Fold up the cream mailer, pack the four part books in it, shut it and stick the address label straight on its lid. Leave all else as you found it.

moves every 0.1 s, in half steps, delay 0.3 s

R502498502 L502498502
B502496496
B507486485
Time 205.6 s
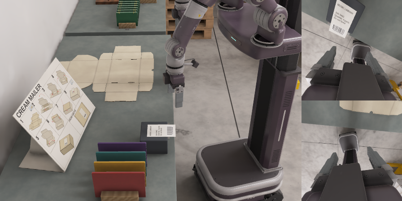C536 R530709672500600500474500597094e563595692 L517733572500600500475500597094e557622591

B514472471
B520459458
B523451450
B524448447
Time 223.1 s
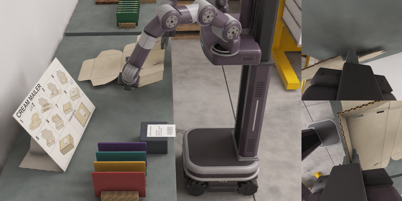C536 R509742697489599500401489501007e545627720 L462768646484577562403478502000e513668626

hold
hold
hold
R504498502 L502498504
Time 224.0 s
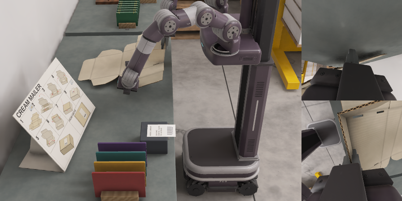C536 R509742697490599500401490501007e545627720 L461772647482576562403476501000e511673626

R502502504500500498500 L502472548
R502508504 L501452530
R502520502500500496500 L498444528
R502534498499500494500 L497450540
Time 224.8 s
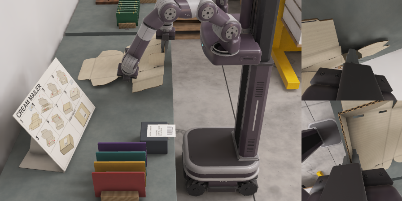C536 R509748697494600501400494502007e541630718 L460760660482577562403476501000e512663635

R502592502 L497526583
R502554502500500498500 L501532580
R502522502 L504542570
L503548558500500502500
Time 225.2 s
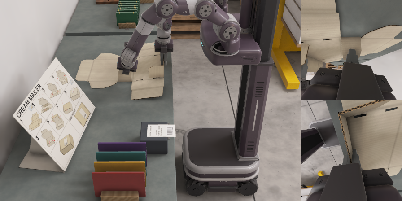C536 R508768697499600500400499502007e530643712 L459762677482577562403476501000e511662644

L501534532
L501508506
L500464480
L501430460
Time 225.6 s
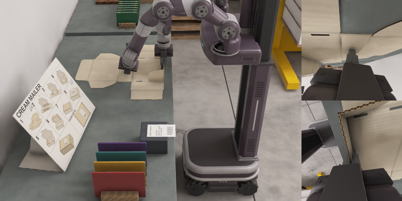C536 R508771697499600500400499502007e527648710 L459772690482577562403476501000e508669653

L499412440
L501418424
L514448410
L531480399502502500500
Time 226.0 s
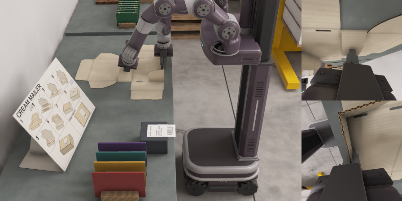C536 R508771697499600500400499502007e527648710 L459762685481576562403476501000e510664652

L539496396
R504502504 L543502394
R504486504502498500500 L547508392500500498500
R504464504500498504500 L549516387
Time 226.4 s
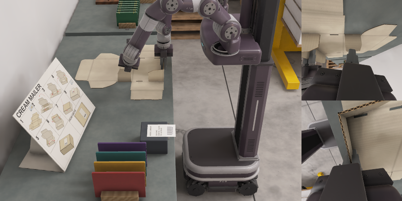C536 R508771697499600500400499502007e526648710 L463754665481576563403475501000e515656640

R506438501501500508500 L551524395
R506428501501500510500 L554532407
R504438502501500508500 L558546431
R502456502500500504500 L558558453
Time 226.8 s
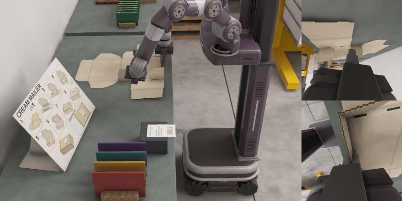C536 R508767697497600500400497501007e529645711 L472756642482575563403476501000e519657626

R502478502e513488507 L548558472e503536462
Re506498503 L535548487500500500500
L520528496
R502498502
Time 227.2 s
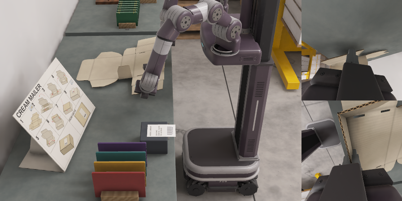C536 R509755697491600500400491502007e537635715 L483767628482575563403476501000e523664614

L504498502
hold
L503498508
L503496534
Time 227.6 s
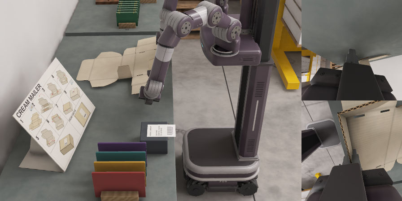C536 R509755697492600500400492502007e538635715 L486772627482575563403476501000e523668610

L503494558
L502494546
hold
R502498498500498500500
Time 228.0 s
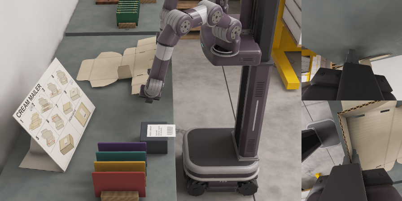C536 R509755697492600500400492502007e538635715 L487772631482575563403476501000e523667612

hold
R500500498
R500500500
hold
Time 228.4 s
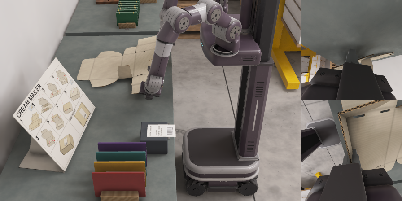C536 R509755697492600501400492502007e538635715 L487772635482575563403476501000e522665615

hold
R502500500 L503498506
R502516500498500502500 L503496530
R502540500498500504500 L502494566
R502556498499498506500 L503490586
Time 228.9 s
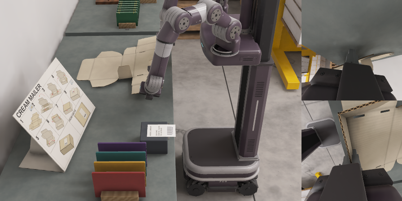C536 R509755698492600501400492501007e538635715 L487772635482575563403476501000e522665615

R502560496497500508500 L506486588
R504554496497500510500 L505476578
R508544495495498512500 L506462568
R512532503499498514500 L503456558
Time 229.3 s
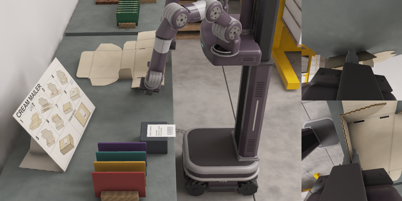C536 R509762698490599502401490501008e534640712 L486770646482575563403476501000e520663621

R512516505503498514500 L503464558
R506506503503498508500 L501480560
R504506504502498502500 L499494560
L499500540
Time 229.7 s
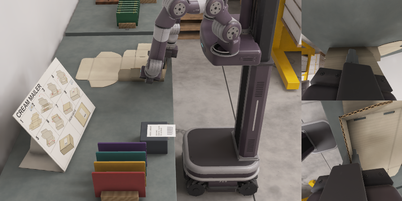C536 R509772697480598499402480502008e538650712 L487764660482576563403476501000e521656632

L501498512
R502504504502498496500 L502500478500500500500
R500504502501498492500 L500504452
R498504502500498482500 L480516433499500494500
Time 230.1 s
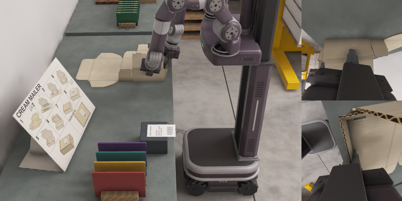C536 R509772697475597500403475502007e542651713 L487762671482575563403476501000e521653640

R496502502502500474500 L453530426501502488500
R494502503502500472500e432492484 L424526434498500482500
R497504506501500470500 L404508452494498480510
R502504504500500474500 L418494475491498485508
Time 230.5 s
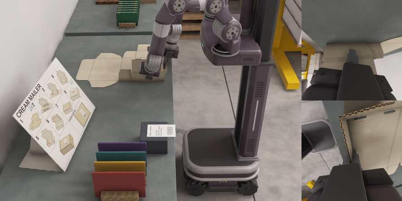C536 R509772697481598500402481501007e536650711 L486763662483576563403477501000e520656634

L449490492491500491500
L468490499492500495500
L474490498492498495500
L472490498494498495500
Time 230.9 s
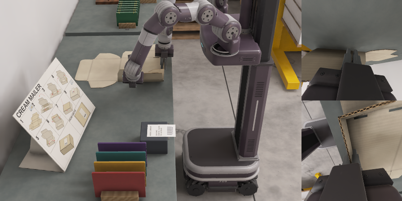C536 R508772698498600501400498501008e527648710 L468766652493579561400491501006e511665630

Re498504500 L470490499494500495500e480504506
Re528518524 L471476511484500495526e482480526
L469446539461500495500
L471434565444500497540
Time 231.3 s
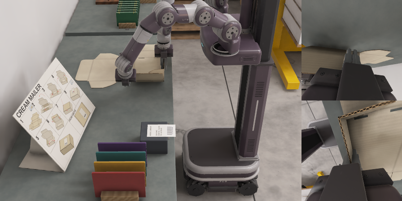C536 R508772697500600500400500501007e527649710 L461764651497582557400496501006e509667632

L485450588436500497535
L501488586442498499534
L510520567456498502500
L514542541472500502500
